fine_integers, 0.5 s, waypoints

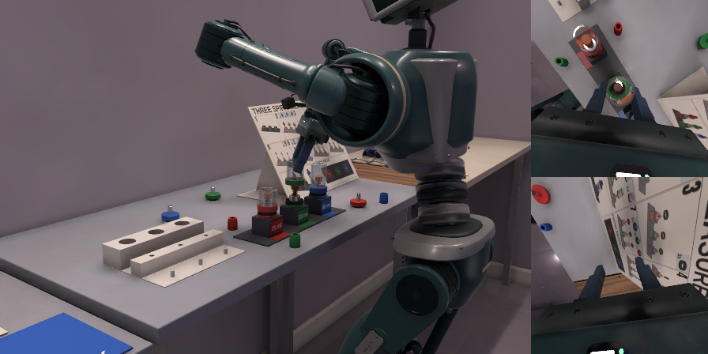R 420 -320 217, 0 0 -100, 100 1 0, 54. L 278 87 146, 27 26 -93, 71 -71 0, 41. Base. Camera -427 1144 406, 59 -78 -22, -80 -60 0
42031,-32012,21673,-22146,-22269,91,5401,27838,8706,14586,-27234,-11310,-5303,4081,0,0,0

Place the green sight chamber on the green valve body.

42030,-32015,21669,-22144,-22269,91,5401,27742,8712,13237,-27248,-11316,-5279,3140,-2,3,0
